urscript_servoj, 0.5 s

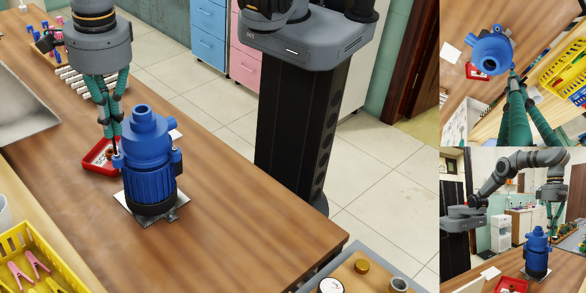R joints -18 16 45 50 -31 101 166, 678 66 223, 2 0 -100, 26 97 0, 4. Torso joints 751. Base. Camera 1048 639 732, -58 -50 -64, -66 75 1
servoj([-0.3166, 0.2794, 0.7934, 0.8741, -0.5425, 1.7553, 2.8992])
rq_move(247)
set_torso([0.751])
set_base([0.000, 0.000, 0.0000])

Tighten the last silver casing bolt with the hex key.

servoj([-0.2565, 0.2117, 0.7826, 0.8400, -0.5713, 1.8246, 2.6853])
rq_move(255)
